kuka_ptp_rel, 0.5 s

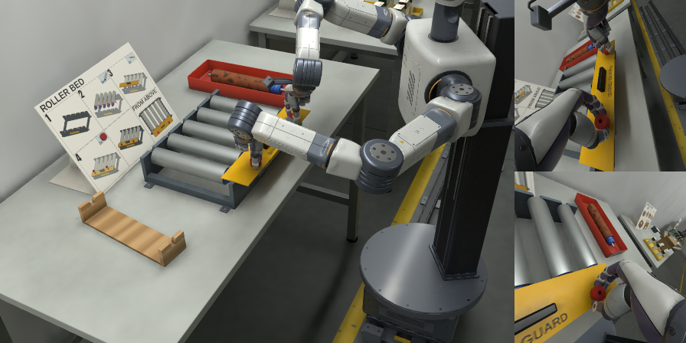R joints 115 -2 -106 87 -72 112 -14, 468 11 110, 1 1 -100, 10 -100 -1, 24, tips 13 26 124, 24 66 125, 5 66 125, -10 41 57, -22 40 52. L joints 89 44 -75 72 118 -87 -64, 593 216 110, 1 0 -100, 7 100 0, 24, tips 15 -27 124, 24 -66 125, 6 -68 125, -10 -42 57, -22 -41 52. Torso joints 572. Base. Camera 626 1477 1032, -2 -80 -60, -100 7 -5

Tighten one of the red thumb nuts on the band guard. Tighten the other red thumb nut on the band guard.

R: PTP_REL {A1 -1.70, A2 -0.97, A3 -0.58, A4 -6.92, A5 7.83, A6 2.51, A7 12.55}
R: GRIP(38.6)
R: SET_thumb({thumb_x -1.5, thumb_y -14.1, thumb_z 1.4})
R: SET_index({index_x 0.5, index_y 9.6, index_z 0.8})
R: SET_middle({middle_x 0.4, middle_y 9.5, middle_z 1.0})
R: SET_ring({ring_x 0.1, ring_y -1.8, ring_z 4.3})
R: SET_little({little_x 0.4, little_y -2.0, little_z 3.7})
L: PTP_REL {A1 1.27, A2 -6.12, A3 -1.02, A4 -9.44, A5 1.81, A6 -11.22, A7 -16.81}
L: GRIP(39.3)
L: SET_thumb({thumb_x 0.1, thumb_y 15.9, thumb_z 2.3})
L: SET_index({index_x 0.6, index_y -12.2, index_z 1.4})
L: SET_middle({middle_x 0.1, middle_y -12.2, middle_z 2.0})
L: SET_ring({ring_x 0.2, ring_y 0.0, ring_z 4.2})
L: SET_little({little_x 0.0, little_y 1.0, little_z 4.7})
